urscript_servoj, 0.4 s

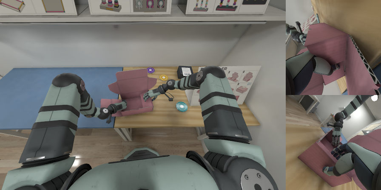R joints 102 15 5 75 -54 -31 -79, 497 -94 61, -1 30 -95, -5 95 30, 45, tips 12 11 104, 18 68 105, 3 69 105, -10 68 102. L joints 102 2 -8 107 -60 39 -128, 505 107 28, 74 3 -67, -6 100 -2, 0, tips 14 -34 103, 17 -44 105, 3 -42 105, -11 -41 102. Torso joints 773. Base. Head -6 55. Camera 124 -9 675, 57 -6 -82, -10 -99 0
servoj([1.7754, 0.2675, 0.0829, 1.3139, -0.9403, -0.5339, -1.3799]) # right
rq_move(113) # right
set_thumb([0.012, 0.011, 0.104]) # right
set_index([0.018, 0.068, 0.105]) # right
set_middle([0.003, 0.069, 0.105]) # right
set_ring([-0.010, 0.068, 0.102]) # right
servoj([1.7846, 0.0298, -0.1434, 1.8603, -1.0434, 0.6745, -2.2369]) # left
rq_move(255) # left
set_thumb([0.014, -0.034, 0.103]) # left
set_index([0.017, -0.044, 0.105]) # left
set_middle([0.003, -0.042, 0.105]) # left
set_ring([-0.011, -0.041, 0.102]) # left
set_torso([0.773])
set_base([0.000, 0.000, 0.0000])
set_head([-0.1033, 0.9614])

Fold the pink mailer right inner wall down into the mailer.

servoj([1.8874, 0.0647, -0.0127, 1.4134, -0.7351, -0.4281, -1.3527]) # right
rq_move(117) # right
set_middle([0.003, 0.067, 0.105]) # right
servoj([1.7478, 0.0404, -0.1418, 1.8331, -1.0752, 0.6855, -2.2823]) # left
set_thumb([0.018, -0.070, 0.080]) # left
set_index([0.015, -0.020, 0.092]) # left
set_middle([0.004, -0.031, 0.098]) # left
set_ring([-0.010, -0.035, 0.099]) # left
set_base([0.000, 0.000, -0.0002])
